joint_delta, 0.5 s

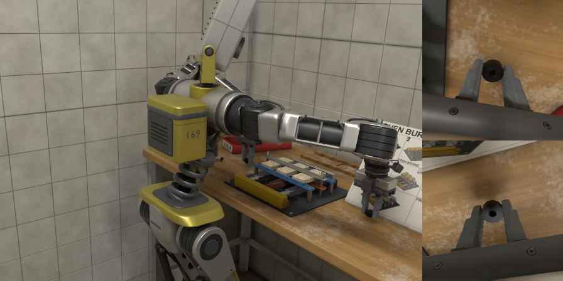R joints 99 76 -116 107 -93 73 -149, 385 -384 31, 0 0 -100, 0 -100 0, 26. L joints 106 40 -126 115 -89 62 70, 385 169 31, -1 0 -100, 0 100 0, 27. Torso joints 424. Base. Camera -728 -1010 602, 59 75 -29, 79 -61 3

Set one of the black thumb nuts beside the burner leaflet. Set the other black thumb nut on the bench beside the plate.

R475490493491488470505474 L477493493488479484500473
